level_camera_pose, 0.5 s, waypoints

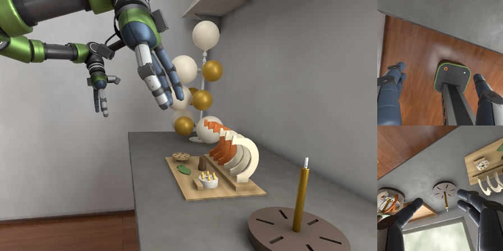R -33 36 434, 44 90 -4, 14 -3 99, 66, tips 0 -42 145, 12 41 147, -12 41 147. L -337 153 1002, 10 99 3, 45 -2 -89, 126, tips 0 75 145, 12 -74 147, -12 -74 147. Camera 1098, 1 19 98, 100 -5 0
R492509358544590496514497599066t500500500i500500500m500500500 L416538500510599503545498411126t500500500i500500500m500500500

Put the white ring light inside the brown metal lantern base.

R491509360544590498506500600066
